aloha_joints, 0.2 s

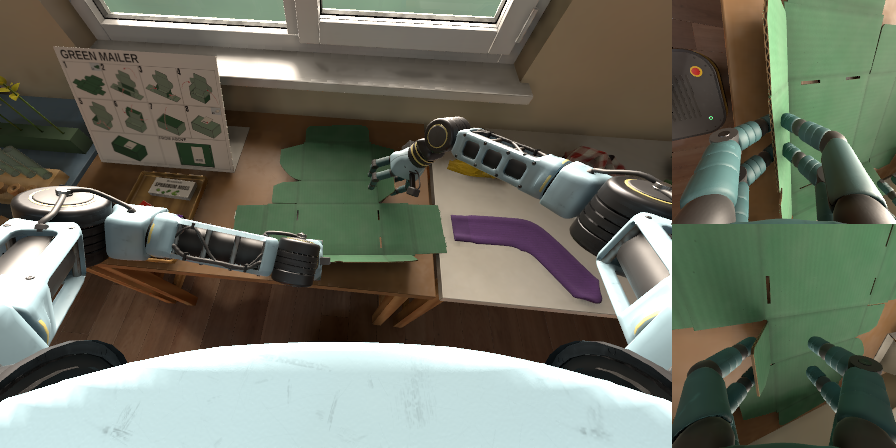R joints 61 36 -82 71 91 -53 -63, 557 -125 848, 12 44 -89, -3 90 44, 50, tips 19 -34 131, 19 33 131, -19 33 131, -19 -34 131. L joints 60 31 -107 120 28 -80 -81, 348 59 832, 37 -2 -93, 93 -5 37, 0, tips 19 3 130, 19 -11 130, -19 -9 130, -19 4 130. Torso joints 764. Base. Head 0 62. Camera 117 -1 1444, 47 0 -88, 0 -100 0
[1.050, 0.548, -1.870, 2.102, 0.493, -1.399, -1.411, 0.00, 0.019, 0.003, 0.130, 0.019, -0.011, 0.130, -0.019, -0.009, 0.130, -0.019, 0.004, 0.130, 1.064, 0.620, -1.435, 1.235, 1.596, -0.933, -1.104, 0.45, 0.019, -0.034, 0.131, 0.019, 0.033, 0.131, -0.019, 0.033, 0.131, -0.019, -0.034, 0.131, 0.764, 0.000, 0.000, 0.000, 0.002, 1.082]

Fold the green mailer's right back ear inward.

[1.050, 0.550, -1.871, 2.097, 0.493, -1.392, -1.416, 0.00, 0.019, -0.009, 0.123, 0.019, 0.008, 0.121, -0.019, 0.011, 0.119, -0.019, -0.014, 0.119, 1.161, 0.486, -1.545, 1.230, 1.397, -1.020, -0.828, 0.45, 0.019, -0.034, 0.131, 0.019, 0.033, 0.131, -0.019, 0.034, 0.131, -0.019, -0.032, 0.131, 0.763, 0.000, 0.000, 0.000, 0.000, 1.081]
